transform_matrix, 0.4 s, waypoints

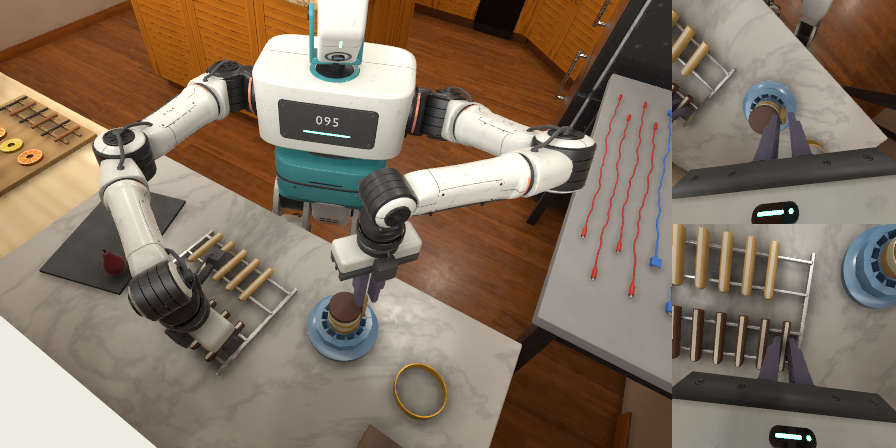R 543 -118 905, -18 10 -98, 46 89 0, 14. L 454 127 989, 0 0 -100, -48 88 0, 17. Base. Camera 812 98 1618, -63 -6 -77, -15 99 5
right matrix: -0.867 0.462 -0.184 0.543 0.452 0.887 0.099 -0.118 0.208 0.003 -0.978 0.905; gripper: 0.014
left matrix: -0.880 -0.475 0.000 0.454 -0.475 0.880 -0.002 0.127 0.001 -0.002 -1.000 0.989; gripper: 0.017
base: 0.000 0.000 0.000

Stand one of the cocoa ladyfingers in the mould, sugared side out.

right matrix: -0.866 0.464 -0.185 0.545 0.454 0.886 0.099 -0.119 0.210 0.002 -0.978 0.927; gripper: 0.010
left matrix: -0.876 -0.481 0.000 0.454 -0.481 0.876 -0.006 0.127 0.003 -0.005 -1.000 0.999; gripper: 0.024
